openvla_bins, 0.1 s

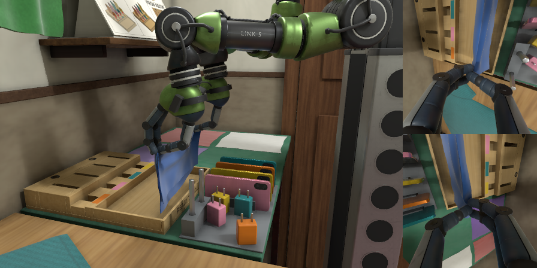R -21 -16 821, -43 82 38, -84 -52 16, 0, tips 0 -4 141, 12 5 144, -12 5 144. L -85 32 640, -43 82 37, 84 52 -16, 0, tips 0 2 141, 12 -2 147, -12 -8 143. Base. Camera 350, -1 -97 -25

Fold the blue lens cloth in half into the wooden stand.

128 128 128 128 128 128 0 128 128 128 128 128 128 128 128 128 128 129 128 128 128 128 0 128 128 128 128 128 128 128 128 128 128 128 128
